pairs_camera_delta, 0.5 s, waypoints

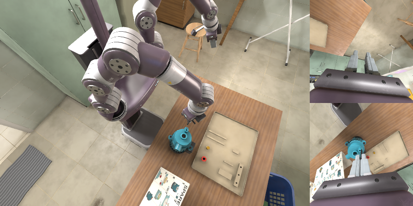R 166 73 653, 4 44 90, 84 -50 21, 5. L 344 -349 815, 46 32 83, 13 -95 29, 24. Base. Camera 1004, -3 -45 -89

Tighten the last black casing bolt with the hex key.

R: position x=-27 y=+1 z=-21 rotation rx=-1.9 ry=-20.6 rz=-40.9 grip=-5 | L: position x=+0 y=+0 z=+0 rotation rx=-0.3 ry=-0.2 rz=+0.1 | base forward=+0 left=+0 turn_left=+0.0
